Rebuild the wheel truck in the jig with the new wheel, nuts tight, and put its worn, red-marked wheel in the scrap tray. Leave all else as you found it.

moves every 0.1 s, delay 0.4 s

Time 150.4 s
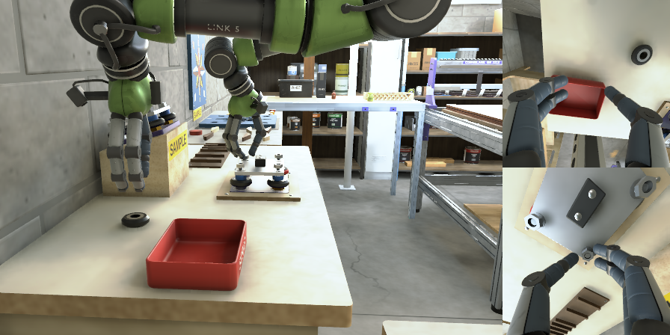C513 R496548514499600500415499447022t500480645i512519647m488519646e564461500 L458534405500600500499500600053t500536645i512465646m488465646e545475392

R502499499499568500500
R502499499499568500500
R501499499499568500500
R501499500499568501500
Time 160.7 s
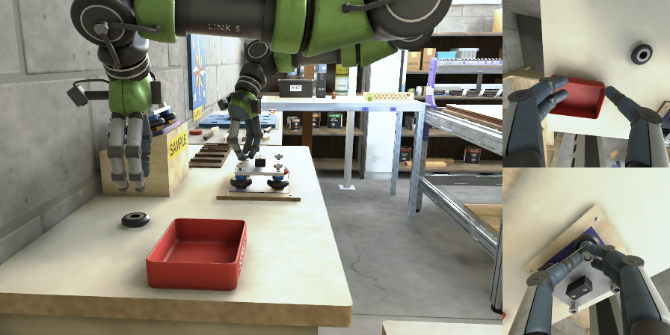C513 R495549513500600501553499585009t500487644i512512646m488513646e587475507 L459534405500600500499500600053t500536645i512465646m488465646e545475392

R503498502500431499500t500512495
R503498502500431499500
R503498502500431499500
R503498502500432499500
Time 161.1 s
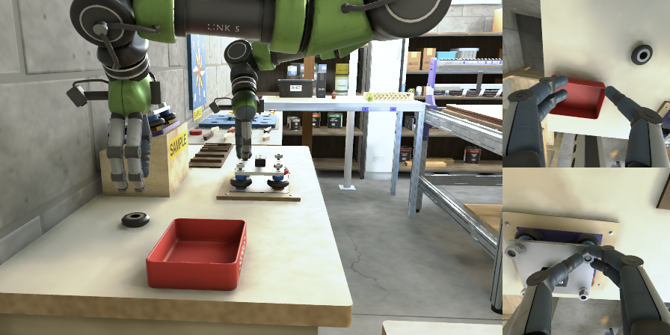C513 R495549513499600501478499598007t500487644i512510645m488512645e572467510 L458534405500600500499500600053t500536645i512465646m488465646e545475392

R502498502501431499500
R502498503501431500500
R502498503501431500500
R501499503501431500500
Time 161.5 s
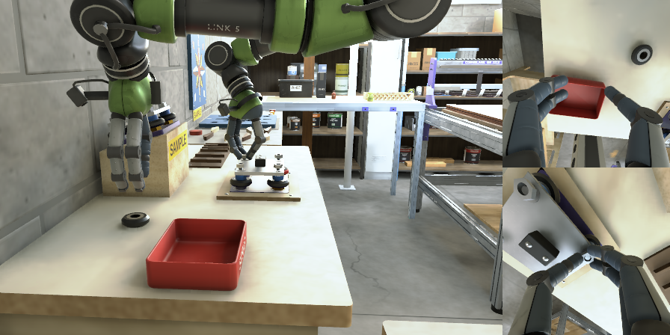C513 R496549513499600500415499552006t500487644i512510645m488512645e558456509 L459534404500600500499500600053t500536645i512465646m488465646e545475392

R501499502502431500500
R500499502501432500500t500511496i500493497m500494498
R500499502501432500500t500512495i500492497m500493497
R500499502501432500500m500492497
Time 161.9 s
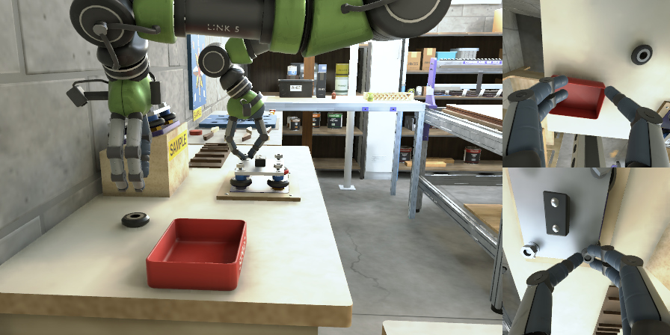C513 R496549514499600499403499476006t500488644i512510645m488512645e557455503 L458534405500600500499500600053t500536645i512465646m488465646e545475392

R500499502501431501500i500491497
R500499501501431501500t500512495i500490496m500491497
R500499501501432500500
R500499500501432500500
